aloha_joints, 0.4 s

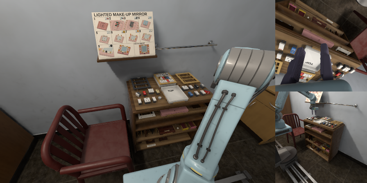R joints 38 25 -12 93 -16 75 -116, 406 -371 1001, 0 0 -100, -69 73 0, 32. Torso joints 439. Base. Head -11 40. Camera 23 169 1436, 76 -14 -64, -19 -98 0
[0.671, 0.429, -0.207, 1.617, -0.272, 1.306, -2.027, 0.44, 0.439, 0.000, 0.000, 0.000, -0.186, 0.694]

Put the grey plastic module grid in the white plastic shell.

[0.621, 0.579, -0.096, 1.469, -0.299, 1.288, -2.179, 0.44, 0.439, 0.000, 0.000, 0.000, -0.189, 0.694]
